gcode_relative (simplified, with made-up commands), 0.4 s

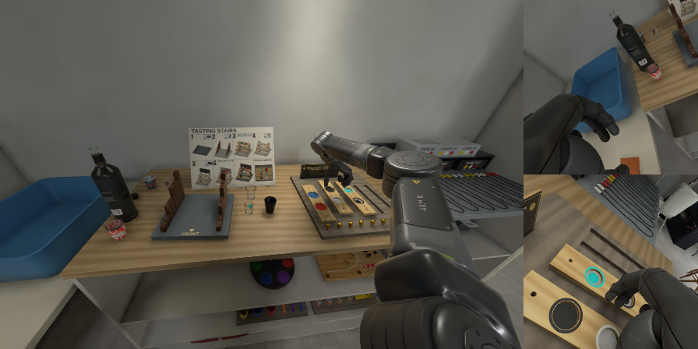R 395 -714 95, 0 0 -100, -53 -85 0, 66, tips 15 6 125, 24 87 126, 6 87 125, -10 40 66, -21 39 60. L 402 299 308, 8 -3 -100, -96 26 -9, 36, tips 16 -21 124, 23 -72 125, 6 -72 126, -10 -40 66, -22 -39 60. Base. Head -37 29. Camera 88 -57 517, 67 -53 -51, -60 -80 3

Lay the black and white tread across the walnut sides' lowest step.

T1 G91 G1 X-2.4 Y-4.7 Z-6.7 A0.3 B0.1 C-0.1 S66.3
T2 G91 G1 X0.0 Y0.0 Z0.0 A0.0 B0.0 C0.0 S36.4
